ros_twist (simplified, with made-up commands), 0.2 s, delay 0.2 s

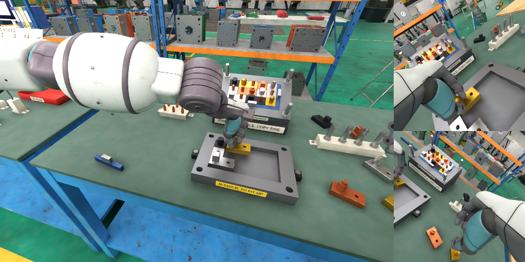R 618 -303 172, 0 0 -100, 99 17 0, 29, tips 21 33 153, 34 83 155, 9 83 155. L 693 36 70, 6 -9 -99, -95 29 -8, 7, tips 21 -42 153, 33 -69 154, 7 -71 155. Base. Camera 260 25 424, 76 23 -61, 29 -96 0

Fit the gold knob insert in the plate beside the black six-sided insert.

right_twist: {linear: {x: 0.000, y: 0.000, z: 0.000}, angular: {x: 0.00, y: 0.00, z: 0.00}}
right_gripper: {position: 0.030}
right_thumb: {thumb_x: 0.000, thumb_y: 0.000, thumb_z: 0.000}
right_index: {index_x: 0.000, index_y: 0.000, index_z: 0.000}
right_middle: {middle_x: 0.000, middle_y: 0.000, middle_z: 0.000}
left_twist: {linear: {x: 0.017, y: 0.012, z: -0.002}, angular: {x: 0.00, y: 0.00, z: 0.00}}
left_gripper: {position: 0.000}
left_thumb: {thumb_x: 0.000, thumb_y: 0.000, thumb_z: 0.000}
left_index: {index_x: 0.000, index_y: 0.000, index_z: 0.000}
left_middle: {middle_x: 0.000, middle_y: 0.000, middle_z: 0.000}
cmd_vel: {linear: {x: 0.000, y: 0.000}, angular: {z: 0.00}}
